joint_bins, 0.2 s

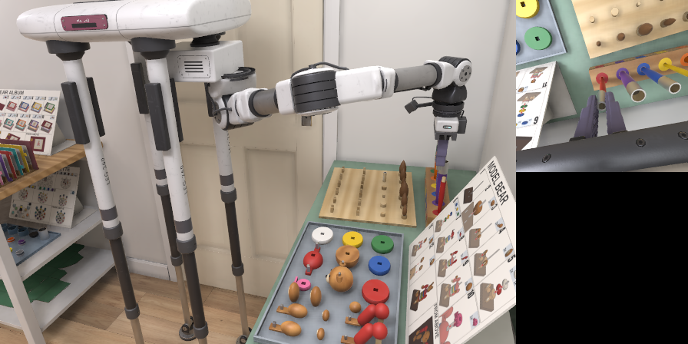R joints 43 107 -92 90 -73 87 -133, 788 34 199, 0 1 -100, 1 100 1, 12. Torso joints 643. Base. Camera 686 -1002 615, -33 85 -41, 94 33 -6

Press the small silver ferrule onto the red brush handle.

125 126 126 121 126 128 124 1 128 128 128 128
